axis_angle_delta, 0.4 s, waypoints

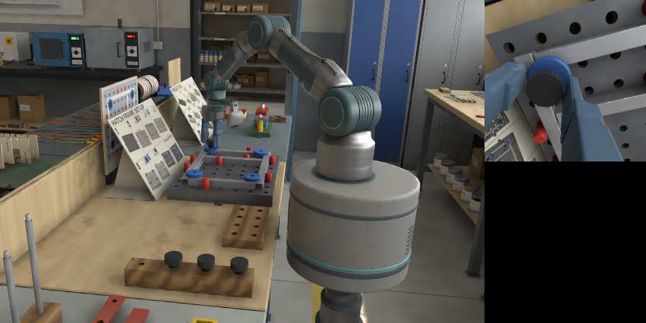R 625 -361 99, 1 1 -100, -97 24 0, 47. Base. Camera -217 1200 598, 40 -86 -31, -90 -43 2

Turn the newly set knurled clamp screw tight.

position: 0.4 -1.6 0.0; rotation: 0.00 0.00 1.00 43.6
base: 0.0 0.0 0.0
